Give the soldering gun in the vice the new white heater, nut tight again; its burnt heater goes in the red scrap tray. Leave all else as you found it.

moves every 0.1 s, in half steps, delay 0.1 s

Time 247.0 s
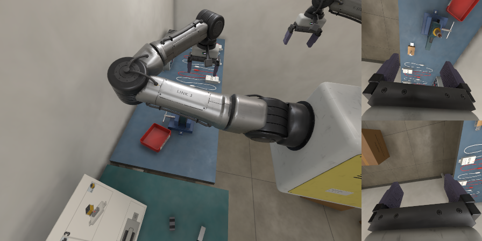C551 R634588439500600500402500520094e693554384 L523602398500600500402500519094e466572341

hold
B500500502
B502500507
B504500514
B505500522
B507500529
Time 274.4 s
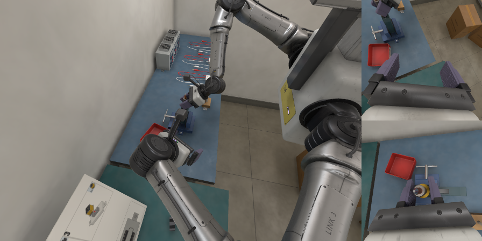C551 R503643392426567497496501600030e547552444 L506616319549567556575500434094e538587232

R506500487500392500500e540508589
R508500487502394500500e536524585
R509500489502396500500
R511500491500396500500
R513502493500398500500
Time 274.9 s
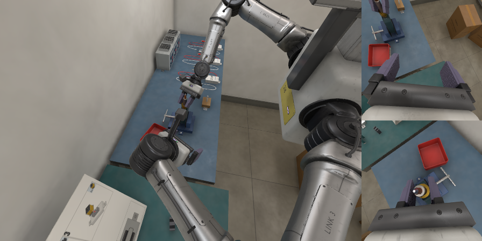C551 R505643389461567437415501553030e556556467 L506616319549567556575500434094e538587232

R513502495500400502500
R512502497500398502500e474560483
R512502501500396502500e459548453
R512502503500396502500e450542430
R511502505500396500500e448538413
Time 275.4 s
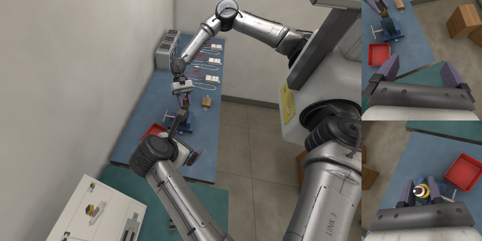C551 R508643389529567432408500461030e552572467 L506615319549567556575500434094e538587232

R509502505498412500500e459530421
R505502505498434500500e472518434
R504502502500462500500
hold
hold
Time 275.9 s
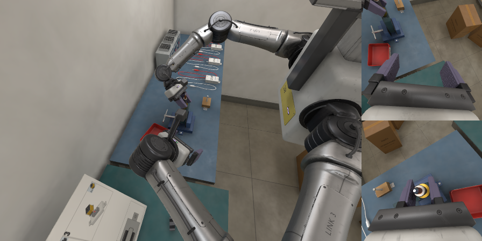C551 R509643390563567460446500416030e543578449 L506616319549567556575500434094e538587232

hold
R502502500500500500516
hold
hold
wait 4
R500500500
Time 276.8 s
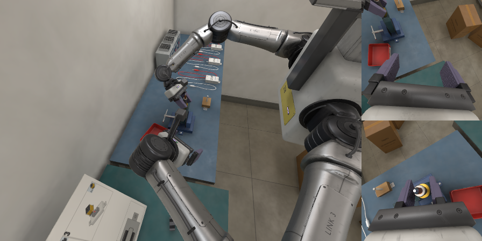C551 R510643390563567460446500416039e543578449 L506616319549567556575500434094e538587232

hold
hold
hold
R500500498500518500500
R497500496500542500500
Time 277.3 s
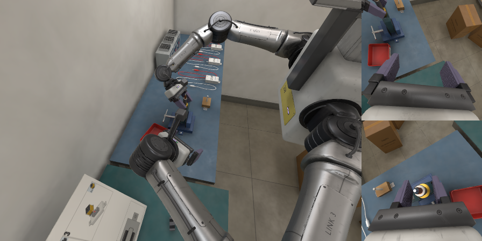C551 R510643390562567459445500416046e543578449 L506616319549567556575500434094e538587232

R495500495500572502500
R493500495500596502500e548472590
R490500497500610500500e554460587
R488500499500610500500e552456571
R488498499498608500500e541450545
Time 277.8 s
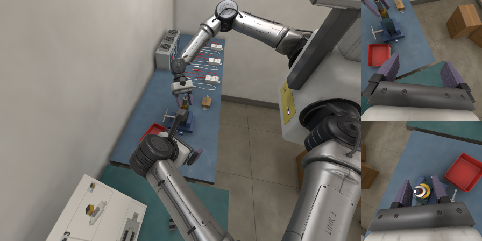C551 R508644389516568428402500479046e552573467 L506616319549567556575500434094e538587232

R488498499498604500500
R488498503500602500500
R487500505500602502500
R489500507500606502500e476432418
R491500511500608502500e468462416
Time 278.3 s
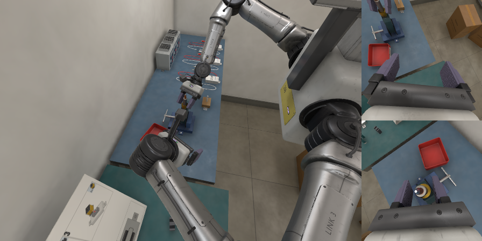C551 R505643389455567441421501561046e556555465 L506616319549567556575500434094e538587232

R492500513502612500500e465512441
R495500511502614500500e460556461
R499504512502612498500e457568455
R501502512502612498500
R503500508500612500500
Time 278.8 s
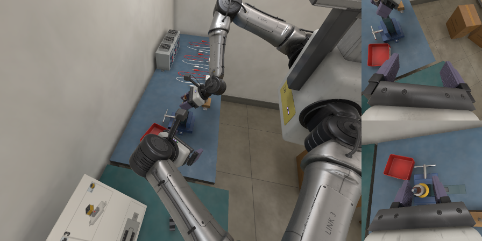C551 R504643393427567515520500598046e547559450 L506616319549567556575500434094e538587232

R505500507500614500500
R507500505500614500500e475540424
R509500505500614500500e480538429
R510500503500612500500e486530436
R512500501500612500500e490530450
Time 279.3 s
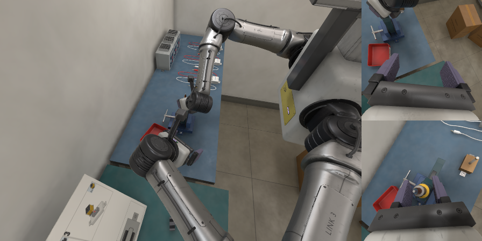C551 R506643395477567571595500531046e539570431 L506616319549567556575500434094e538587232

R512500499500612500500e493522457
R513502495500612500500e497526475
R511500493500610500500e498538498
R511500493498610500500e498544520
R509500493500612500500e502540536 Le500500500
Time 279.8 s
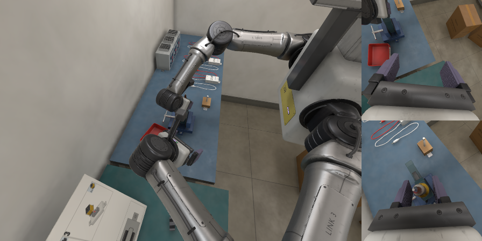C551 R509643394549567556575500434046e538578422 L506616319549567556575500434094e538587232

R507500491500612500500e504530553
R503502490500612500500e511522574
R501500488500612500500e519520595
R499502488500612500500e529512610
R497500490498612500500e541512624
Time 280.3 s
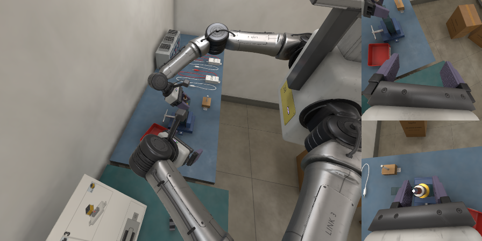C551 R510644391573567486481500402046e540586438 L506616319549567556575500434094e538587232

R495498491498604500500e546516618
R495500493500582500500e547514596
R497498494500556502460
R498498496498528502460
R498498498498508500460
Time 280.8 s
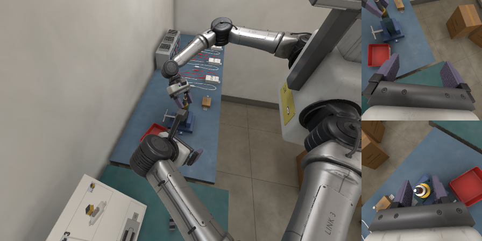C551 R509643389544567440419500441046e550589464 L506616319549567556575500434094e538587232

R500500498500500500460
R500502498500498500467
hold
R502502500500500500500
hold
hold
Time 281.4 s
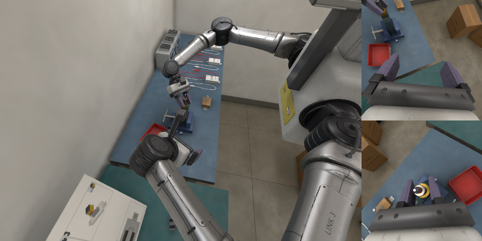C551 R509643389543567439419500442031e550589465 L506616319549567556575500434094e538587232

R504502500500478500500
R506502503500452500500
R507502505500424502500
R507502507500406502500
R507502509500396500500e461498391
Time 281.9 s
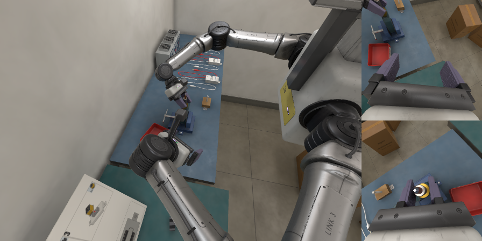C551 R509643390560567456441500419031e546590456 L506616319549567556575500434094e538587232

R505502511500394500500e467484391
R503502510500392500500e474466396
R501502510500392500500e483456409
R497502512500392500500e490456428
R495502509500392500500e494460447
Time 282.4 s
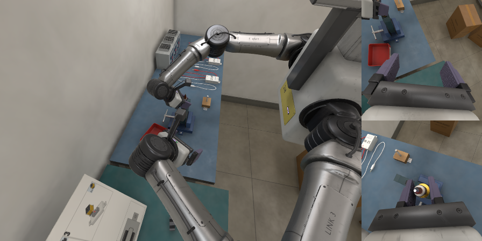C551 R510643393570567524533500406031e538585429 L505616319549567556575500434094e538586232

R493502509500394500500e500460470
R491502507500394500500e502454482
R491502505500392500500
R490502503500392500500
R490502501500394498500
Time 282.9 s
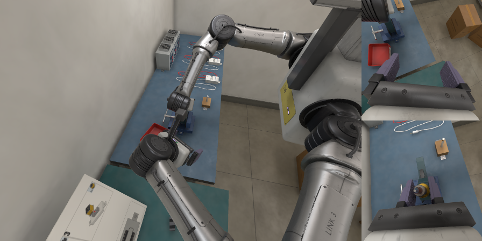C551 R507643395511567573599500485031e538573422 L506616319549567556575500434094e538586232

R490502499500394500500
R490502497500394500500
R491502495500394498500
R491502493500394498500
R493502491500392500500
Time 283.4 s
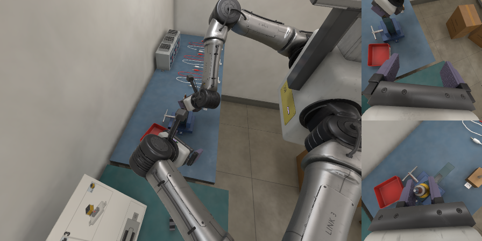C551 R504643394445567550568500573031e541560430 L506616319549567556575500434094e538587232

R495502489500392500500e531456564
R497502488500394500500e534460569
R499502488502394498500
R504502486502394498500
R506502487500392500500
